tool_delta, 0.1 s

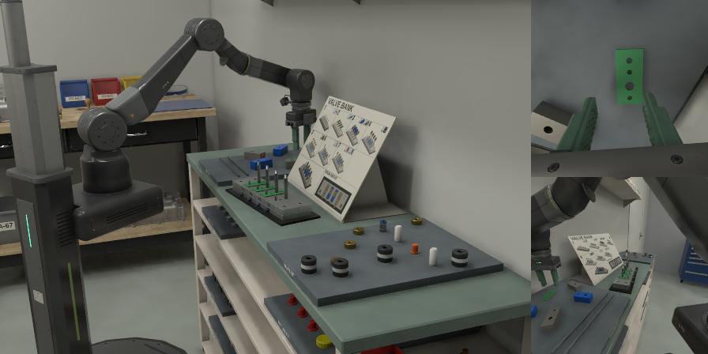R 112 472 2023, -1 100 -1, 71 1 70, 44. Base. Camera 548, -1 28 96, 100 3 0

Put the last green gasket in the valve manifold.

R508513508499500505500 B500500500
